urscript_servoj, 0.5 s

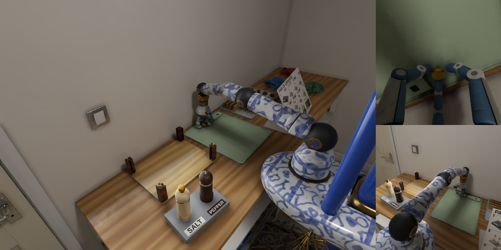R joints 2 75 -19 34 19 73 -42, 707 -79 24, 0 0 -100, 87 50 0, 37, tips 0 -26 146, 23 13 147, -23 13 147. Torso joints 573. Base. Camera -47 794 812, 59 -58 -56, -72 -69 -6
servoj([0.0278, 1.3050, -0.3329, 0.5995, 0.3386, 1.2702, -0.7418])
rq_move(189)
set_thumb([0.000, -0.026, 0.146])
set_index([0.023, 0.013, 0.147])
set_middle([-0.023, 0.013, 0.147])
set_torso([0.573])
set_base([0.000, 0.000, 0.0000])

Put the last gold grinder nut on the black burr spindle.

servoj([0.0279, 1.3047, -0.3322, 0.6007, 0.3384, 1.2676, -0.7420])
rq_move(198)
set_thumb([0.000, -0.022, 0.146])
set_index([0.019, 0.010, 0.147])
set_middle([-0.018, 0.010, 0.147])
